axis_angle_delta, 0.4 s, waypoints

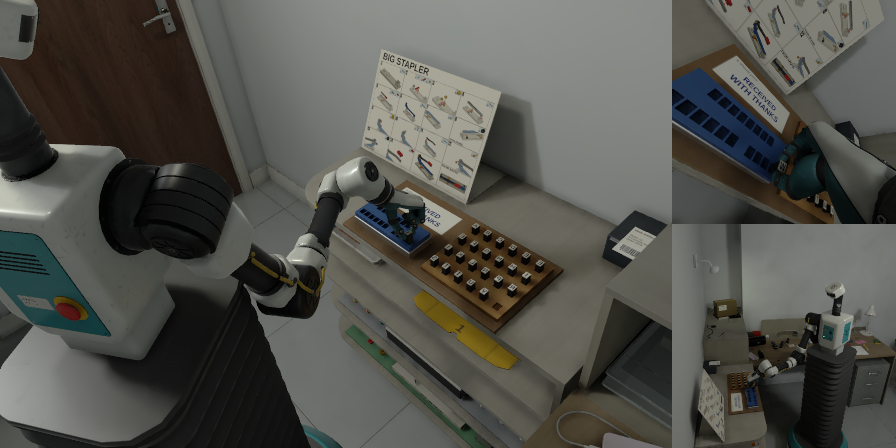R 490 -352 73, -22 -14 -97, 77 -63 -8, 4, tips 15 33 124, 16 61 126, 6 44 70, -10 41 62, -21 40 56. Base. Camera -411 -565 965, 68 30 -67, 26 -95 -15

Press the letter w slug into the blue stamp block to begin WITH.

position: 0.5 0.0 -0.3; rotation: -0.55 -0.21 -0.81 0.1; gripper: 0.0; thumb: 0.0 0.3 -0.1; index: 0.1 -0.3 -0.1; middle: 0.0 0.0 -0.1; ring: 0.0 0.0 -0.1; little: 0.0 0.0 -0.1
base: 0.0 0.0 0.0
